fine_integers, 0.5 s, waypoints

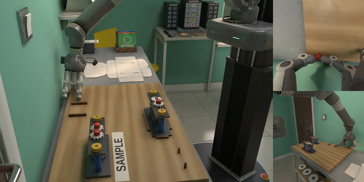R 697 -369 30, 13 -6 -99, 40 92 0, 12, tips 0 -19 158, 30 124 157, 0 16 160, -30 123 158. Base. Camera 1016 761 555, -46 -78 -43, -86 51 0
69682,-36942,3029,6061,29436,-455,1195,0,-1892,15817,3034,12439,15662,0,1634,16047,-3035,12333,15829,0,0,0

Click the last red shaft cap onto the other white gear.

69678,-36943,3003,6061,29439,-456,0,0,-1460,15422,3034,11545,16385,0,728,15527,-3034,11271,16635,-12,0,-1
